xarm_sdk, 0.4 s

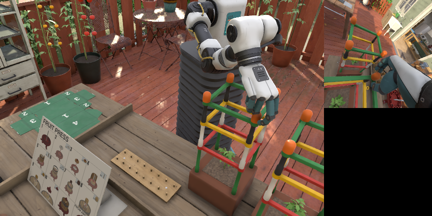R 646 -390 468, 0 0 -100, 99 -10 0, 38, tips 16 20 124, 24 73 125, 7 73 125, -10 41 61, -22 40 56. Base. Camera 991 -854 869, -72 36 -59, 45 89 0
arm.set_servo_cartesian([646.5, -390.3, 468.5, 180.0, -0.1, 84.0])
arm.set_gripper_position(337)
arm.move_thumb(15.5, 20.1, 124.1)
arm.move_index(23.7, 73.1, 125.3)
arm.move_middle(6.6, 73.3, 124.9)
arm.move_ring(-10.0, 40.6, 61.3)
arm.move_little(-21.5, 39.5, 56.1)
base.move(0.0, 0.0, 0.0)

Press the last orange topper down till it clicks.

arm.set_servo_cartesian([646.5, -404.5, 512.2, 179.1, 0.3, 84.0])
arm.set_gripper_position(344)
arm.move_thumb(15.8, 19.5, 124.1)
arm.move_index(23.7, 73.3, 125.0)
arm.move_middle(6.5, 73.7, 124.9)
arm.move_ring(-10.0, 40.4, 65.6)
arm.move_little(-20.8, 39.3, 59.1)
base.move(0.0, 0.1, 0.0)
